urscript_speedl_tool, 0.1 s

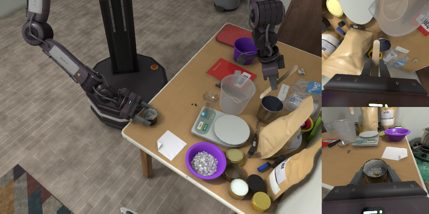R -43 891 644, 88 38 -29, -31 0 -95, 62. L 415 685 643, 43 90 -13, 22 4 97, 22. Camera 918, 0 79 62, 100 0 0

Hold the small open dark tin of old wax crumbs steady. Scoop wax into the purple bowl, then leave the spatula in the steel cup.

speedl(in_tool([0.000, 0.000, 0.000, 0.00, 0.00, 0.00]), a=5) # right
rq_move(125) # right
speedl(in_tool([-0.037, 0.067, 0.123, 0.03, -0.13, 0.23]), a=5) # left
rq_move(255) # left
